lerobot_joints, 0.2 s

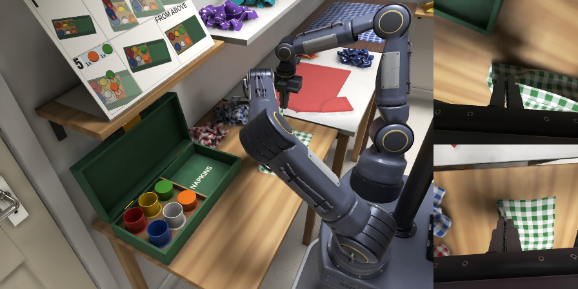R joints -15 15 -16 97 -17 69 -85, 435 -265 113, 0 0 -100, -100 -1 0, 2. L joints -11 45 45 84 -43 83 -101, 433 -36 112, 0 0 -100, 26 -96 0, 3. Torso joints 332. Base. Camera 93 744 802, 42 -65 -64, -87 -49 -8
{"right_j1.pos": -15.0, "right_j2.pos": 14.6, "right_j3.pos": -16.1, "right_j4.pos": 97.3, "right_j5.pos": -17.2, "right_j6.pos": 69.1, "right_j7.pos": -84.6, "right_grip.pos": 2, "left_j1.pos": -10.6, "left_j2.pos": 44.8, "left_j3.pos": 44.9, "left_j4.pos": 83.7, "left_j5.pos": -42.9, "left_j6.pos": 83.1, "left_j7.pos": -100.8, "left_grip.pos": 3, "t1.pos": 331.7, "forward.pos": 0.0, "left.pos": 0.0, "turn_left.pos": 0.0}

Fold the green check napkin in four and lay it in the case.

{"right_j1.pos": -16.1, "right_j2.pos": 10.8, "right_j3.pos": -15.8, "right_j4.pos": 99.3, "right_j5.pos": -18.1, "right_j6.pos": 69.5, "right_j7.pos": -83.8, "right_grip.pos": 4, "left_j1.pos": -11.1, "left_j2.pos": 42.0, "left_j3.pos": 45.7, "left_j4.pos": 85.6, "left_j5.pos": -42.5, "left_j6.pos": 83.0, "left_j7.pos": -99.5, "left_grip.pos": 5, "t1.pos": 331.8, "forward.pos": 0.0, "left.pos": -0.1, "turn_left.pos": 0.0}
